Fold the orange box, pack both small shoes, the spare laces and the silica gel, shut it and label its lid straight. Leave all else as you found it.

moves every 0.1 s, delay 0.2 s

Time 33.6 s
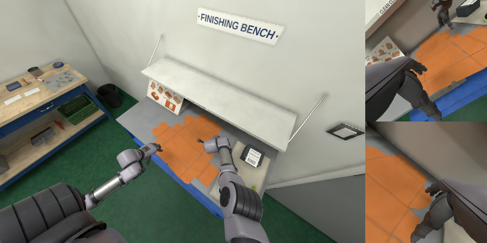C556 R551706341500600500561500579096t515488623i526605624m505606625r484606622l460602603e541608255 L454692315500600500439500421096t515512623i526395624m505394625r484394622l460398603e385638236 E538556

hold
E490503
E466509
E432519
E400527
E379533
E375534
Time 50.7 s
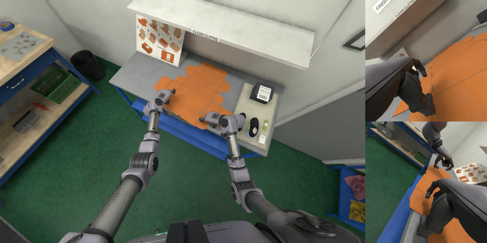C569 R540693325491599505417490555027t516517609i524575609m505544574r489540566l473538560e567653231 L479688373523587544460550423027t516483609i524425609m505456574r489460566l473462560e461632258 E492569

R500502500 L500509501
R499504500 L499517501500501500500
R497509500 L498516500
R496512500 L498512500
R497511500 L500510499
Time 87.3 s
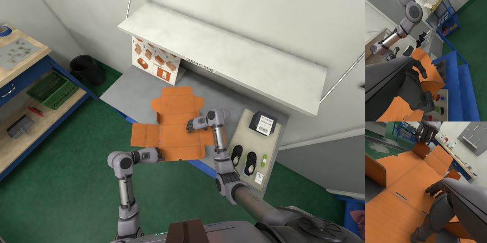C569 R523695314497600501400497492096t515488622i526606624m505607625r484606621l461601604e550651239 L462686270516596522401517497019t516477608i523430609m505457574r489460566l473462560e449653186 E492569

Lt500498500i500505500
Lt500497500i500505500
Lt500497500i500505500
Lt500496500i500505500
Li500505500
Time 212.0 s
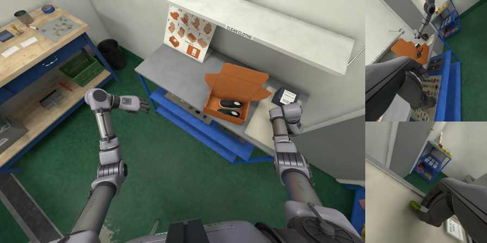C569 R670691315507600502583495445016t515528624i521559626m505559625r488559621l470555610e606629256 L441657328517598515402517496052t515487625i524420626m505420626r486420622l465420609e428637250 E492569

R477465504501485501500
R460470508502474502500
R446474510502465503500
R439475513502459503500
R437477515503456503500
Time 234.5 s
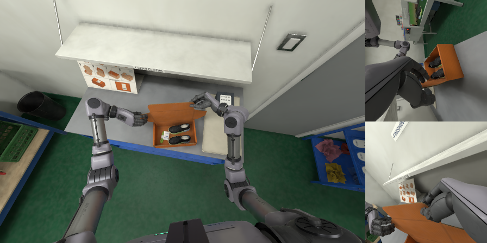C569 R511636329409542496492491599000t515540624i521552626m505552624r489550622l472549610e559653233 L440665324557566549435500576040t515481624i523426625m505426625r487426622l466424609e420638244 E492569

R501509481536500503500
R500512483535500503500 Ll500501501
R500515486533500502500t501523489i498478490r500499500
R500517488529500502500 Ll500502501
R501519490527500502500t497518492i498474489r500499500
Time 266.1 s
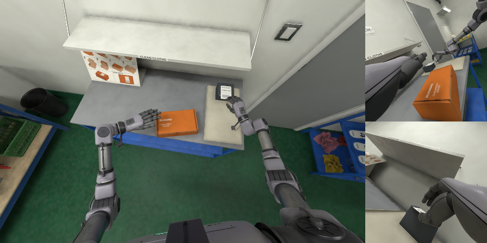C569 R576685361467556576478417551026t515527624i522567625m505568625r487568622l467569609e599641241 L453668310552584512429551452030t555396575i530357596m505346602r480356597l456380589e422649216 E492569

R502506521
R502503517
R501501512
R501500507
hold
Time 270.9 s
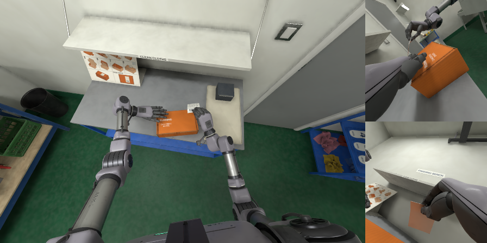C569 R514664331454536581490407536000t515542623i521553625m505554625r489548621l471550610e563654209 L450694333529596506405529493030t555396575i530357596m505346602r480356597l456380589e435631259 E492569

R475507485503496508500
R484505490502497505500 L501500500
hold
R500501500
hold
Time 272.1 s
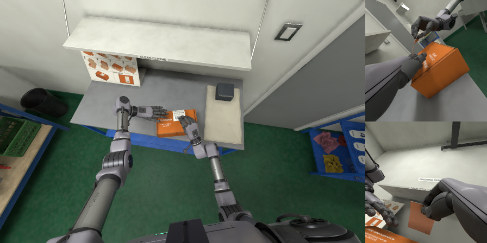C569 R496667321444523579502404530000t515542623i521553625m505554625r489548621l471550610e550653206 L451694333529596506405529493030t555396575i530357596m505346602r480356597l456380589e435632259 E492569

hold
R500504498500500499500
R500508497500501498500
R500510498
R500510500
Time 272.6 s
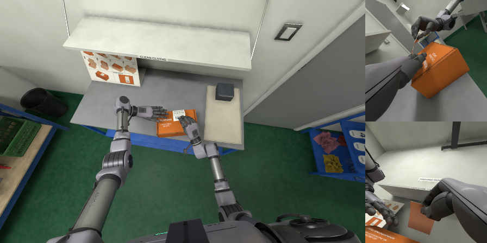C569 R496668321444524579501404529000t515542623i521553625m505554625r489548621l471550610e551653207 L451694333529596506405529493030t555396575i530357596m505346602r480356597l456380589e435632259 E492569

R500509501
R500507500t502509497m500495498
R499506499
R500505499 L501500500
R500505499 L509500501
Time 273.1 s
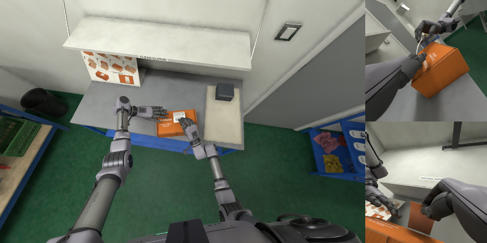C569 R496673321445524580500404529000t515542623i521553625m505553625r489548621l471550610e551653208 L451694333529596506405529493030t555396575i530357596m505346602r480356597l456380589e435632259 E492569

R500505498 L519501502
R501506497 L526501503
R501507497 L527501503
R500507498 L527501502
R500507498 L526503502
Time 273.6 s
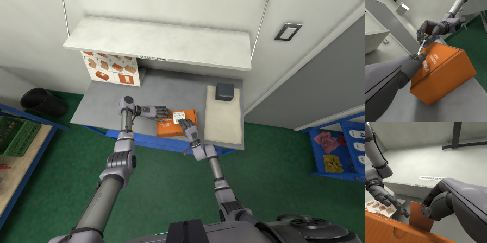C569 R496676320445524580500404530000t515542624i521553625m505553625r489548621l471550610e551653209 L458694334529596506405529493030t555396575i530357596m505346602r480356597l456380589e439632259 E492569

L521507502
L513510502
L506509501
L501508500
L500507500i500500501
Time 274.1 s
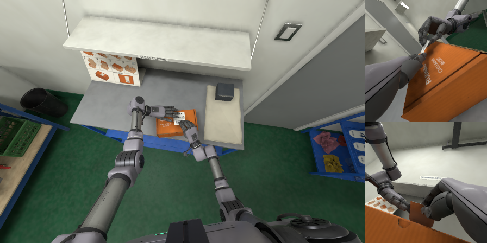C569 R496679319445524580500404529000t515542624i521553625m505553625r489548621l471550610e552654210 L470697335529596506405529493030t555396575i530357596m505346602r480356597l456380589e446632260 E492569

L499507500
L500507499
R500501500 L500507499i500503504r500501501
Li499504505
Lm500504504r500501502
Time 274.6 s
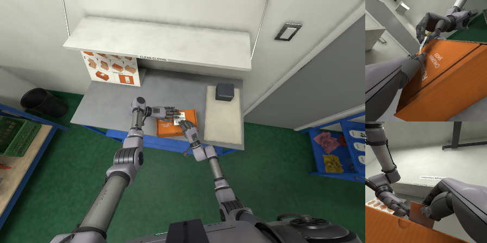C569 R496679319445524580500404529000t515542624i521552625m505553625r489548621l471550610e552654210 L470700335530595506405530493033t555396575i531354594m505344599r480355596l456380589e446630262 E492569

Li499505506m500504505
Li499505505m500505506r500502503
Rt501507498i500495498m500497498
R500499500t500502499i500498499m500499499 Lm500506507r500501502
Rt500499500i500501500m500501500 Li499505505m500506507
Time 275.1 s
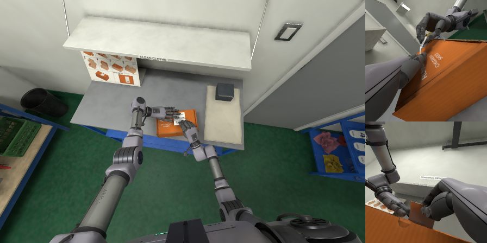C569 R496679319445524580500404530000t515542624i521552625m505553625r489548621l471550610e552654210 L470700335531595506405531493032t555396575i531355595m505344599r480354596l456380588e445629263 E492569

R500499501r500501500l500501500 Lm500507507r500501501
R500499501t500499500i500501500m500501500r500502500l500502500 Li499505505m500507507
R500498500t500499500i500501500m500501500 Li500503504m500507507
R500498500t500496500i500503500m500503500r500504500l499504500 Lr500502501
R499498500t500491500i501507500m500507500r499509500l499503499 Lm500507508r500502502
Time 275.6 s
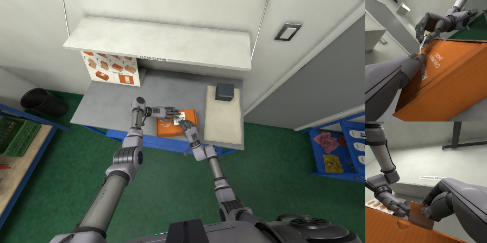C569 R496679320445524580500404529000t516541624i521554625m505554625r489549621l471550610e552654210 L471700336531595506405532493031t555396575i530356595m505345600r480355597l456380588e445629263 E492569

R499497500t499486500i501509500m500509500r499513501l497515501 Li499505506
R500497499t499486501r499512501l498511500 Li499505506r500503503
R500498498t500489501m500504501 Li499505506m500508509r500502503
Rl499503499 Li499505506
hold
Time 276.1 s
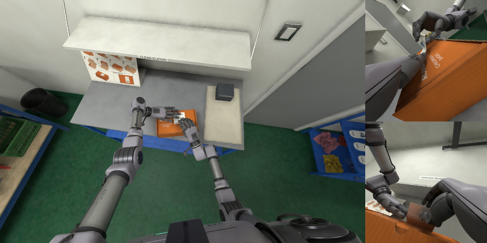C569 R496677320445524580500404529020t515528624i522563625m505563625r488562622l469563610e552654209 L471700335531595506405532494031t555396575i530356596m505345600r480355597l456380588e445629263 E492569

Rt501500500l500501500 Li499505506m500508509r500502501
Rt501502500 Li499505505r500501501
Rt501503500 Lm500508509r500501501
Rt501504500 Li499505505m500508508r500502502
Rt501504500 Lm500507507
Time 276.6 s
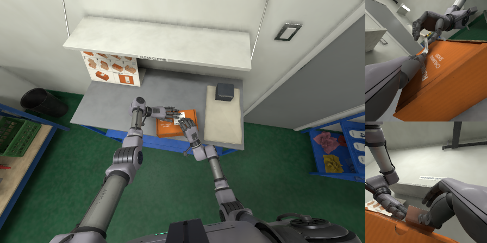C569 R496677320445524580500404529026t514523624i522564625m505564626r488565622l468566609e552654209 L471700336532595506406532494030t555396575i530357597m505346601r480356598l456380588e445629263 E492569

R499500499
Rt501503500 Lm500508508r500501501
hold
hold
Li499504505m500508509
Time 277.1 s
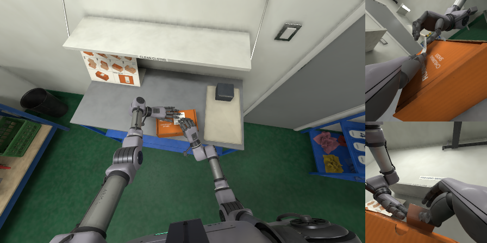C569 R496677319445524580500404529021t515528624i522564625m505564626r488565622l468565609e551654209 L471700336532595506406532494030t555396575i530357597m505346601r480356598l456380588e445629263 E492569

R500500498 Lr500501502
R500500495 Lm500509509
R500500492 Lm500508508r500501501
R501499488t501501500 Li499505505
R502499483 Lm500509509
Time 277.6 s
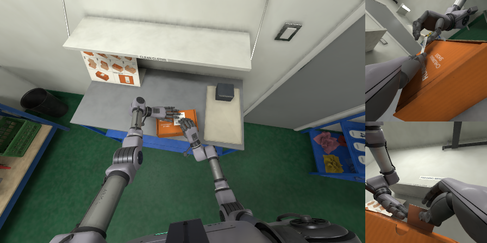C569 R496677319445525580500404530021t515528625i522564625m505564626r488565622l468565609e551653208 L471700336532595506406532494030t555396575i530357597m505346602r480355598l456380588e445629263 E492569

R502500477t503506499 Li499505504m500509509
R503500474 Li499504504
R506497473499499500500t500501500 Lr500499500l500501500
R511493473498496500500 Li499504505
R522485481493490498500 Li499504505
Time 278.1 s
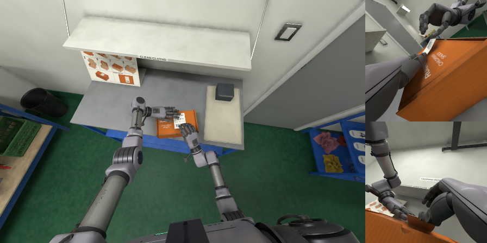C569 R497677309445524580500404530020t516529624i522564625m505564626r488565622l468565609e552652199 L471700335532595506406532494030t555396575i530357597m505346601r480356598l456380588e445629263 E492569

R532477492489485497500 Ll499496495
R533476499488485497500 Lr500500499
R527479501489488498500 Lm500510510l499496495
R515487501494493499500 Li499504504r500502501
R505495501498498500500 Lr500499498
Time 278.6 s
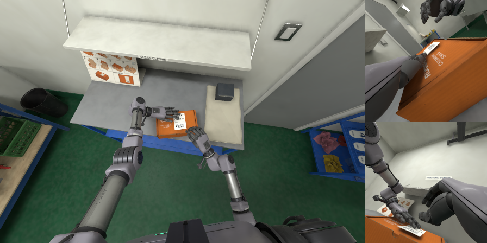C569 R509668301432537563489410542020t515529625i522564625m505564626r488565622l468565609e568649188 L471700335532595506406532494030t555396575i530357597m505346601r480355598l456381589e445629263 E492569

R500499500
Lr500498497
Rt500499500i500501500m500501500r500501500l500501500 L499505498r500498496
Rt500496500i500505500m500504500r500505500l499504500 L498499497r500498496
Rt500492500i501508500m500508500r499508500l498508500 L499493496499499502500r500498496
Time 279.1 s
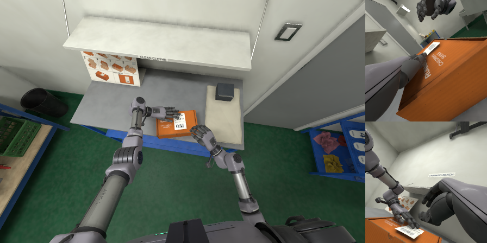C569 R513665301429541557486412546020t515529625i522564625m505564626r488565622l468565609e574648189 L471700335532594507406532494030t555396575i530357597m505347602r480357600l456380589e445629263 E492569

Rt500490500i501510500m500510500r499510500l498510500 L501495487499500497500m500508508r500499498
Rt500489500i501511500m500511500r499511500l498510500 L503501478499500492500i500498498m500506506r500500499
Rt500489500i501511500m500511500r499511500l498508500 L505506473499500489500i500497497m500505504
Rt500488500i501511500m500511500r499511500l498510500 L505508474500500488500i500497497m500496497r500499499
Rt500489499i501511500m500511499r499510500l498510500 L502510483500500492500i500498498m500496497r500499499
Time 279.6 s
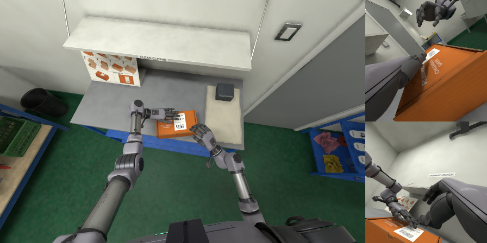C569 R513665301429541557486412546041t515519625i523575625m505575626r487576622l466576609e574648189 L471698330537593506408538494024t555396575i530360600m505355611r480358601l456380589e445636255 E492569

L501513493m500492492r500496495
Rt500496500m500504500 L501512499500501499500m500495494
Ri500501500l500501500 L500510500m500498498
Lm500498497
L500507498r500498496l499498497
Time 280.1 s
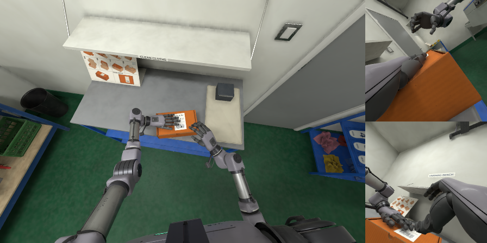C569 R513665301429541557486412546069t515505624i524589625m505589625r485589622l463589609e574648189 L473703323549587506413549494029t555396575i530357597m505349604r480358601l456380588e443639251 E492569

Lr500498496l499498496
Lr500498496
Lr500498496l499498496
Lr500498496l500498496
Lm500500501r500498496l500498496
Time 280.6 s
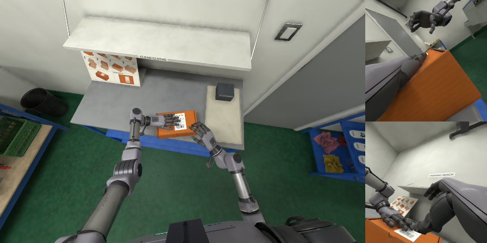C569 R513665301429541557486412546070t515505625i524589625m505590625r485589622l463589609e574648189 L473703323547588507412547494030t555396574i530357597m505347601r480356599l456379587e443639251 E492569

R500500500 L500497498r500499496l500498496
L499486498r500498495l500498495
L489476496499500498500r500499497l500500499
L474470493r500500501l500500499
L460474488l500500501
L450479486
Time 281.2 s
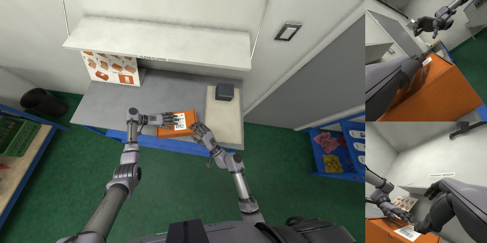C569 R513665301429541557486412546070t515505625i524589625m505590625r485589622l463589609e574648189 L470696322548588506412548493030t555396575i530357597m505347602r480354594l456378584e442641247 E492569

L446482486
L444482485
L446482485
L449484486
L458487489
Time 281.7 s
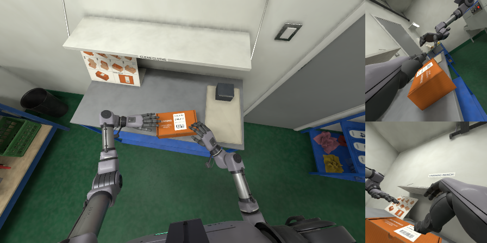C569 R513665301429541557486412546070t515505625i524589625m505590625r485589622l463589609e574648189 L442684314548588506413548494030t555396575i530357597m505347602r480355597l456378585e423642239 E492569

L467489492
L481494495
L494498498
hold
hold
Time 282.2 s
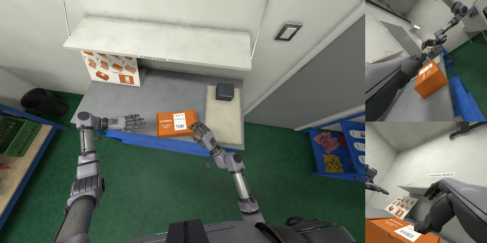C569 R513665301429541557486412546070t515505625i524589625m505590625r485589622l463589609e574648189 L424679309548587506413549494030t555396575i530357597m505347602r480355597l456378585e408637235 E492569

hold
hold
hold
hold
hold
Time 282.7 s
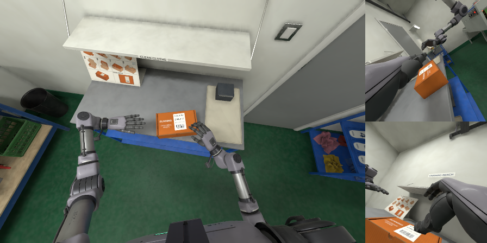C569 R513665301429541557486412546070t515505625i524589625m505590625r485589622l463589609e574648189 L424679309548587506413548493030t555396575i530357597m505347602r480355597l456378585e408637235 E492569

hold
hold
hold
hold
hold
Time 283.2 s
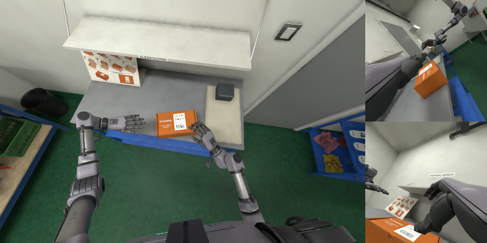C569 R513665301429541557486412546070t515505625i524589625m505590625r485589622l463589609e574648189 L424679309548587506413548493030t555396575i530357597m505347602r480355597l456378585e408637235 E492569

done
